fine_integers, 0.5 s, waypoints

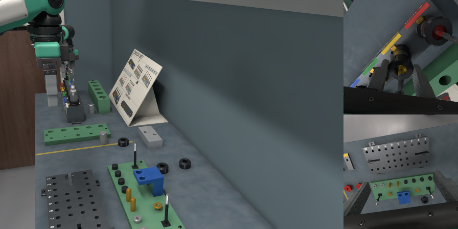R 461 -425 333, 0 0 -100, 0 100 0, 110. L 578 432 147, -1 0 -100, 85 52 0, 41. Base. Camera 436 -1146 568, 39 84 -38, 91 -40 6
46073,-42454,33326,10,31385,-6,11000,57770,43188,14743,-15325,-27374,44,4140,0,0,0

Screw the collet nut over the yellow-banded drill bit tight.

46105,-42377,33392,3,31428,6,11000,57742,43151,14726,-27329,-15446,51,3150,-8,-24,2
